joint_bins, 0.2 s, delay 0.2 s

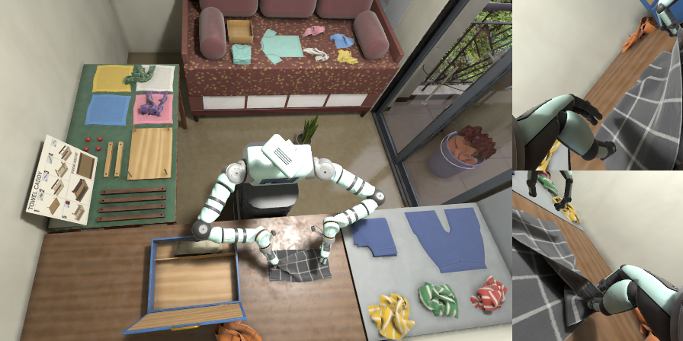R joints 83 54 -82 123 43 -72 102, 514 -46 66, 22 11 -97, 87 42 25, 0, tips 12 35 104, 22 39 105, 2 38 106. L joints 63 76 -58 133 55 -77 95, 504 198 92, 17 -3 -98, -97 18 -17, 40, tips 12 -13 104, 18 -66 105, 3 -66 105. Torso joints 163. Base. Camera 720 -303 1580, -44 13 -89, 10 99 9

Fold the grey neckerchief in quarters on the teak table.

133 125 130 115 137 132 121 0 128 128 128 128 128 128 128 128 128 128 128 128 128 128 128 128 127 128 128 128 128 128 128 128 128 128 128 128 128 128
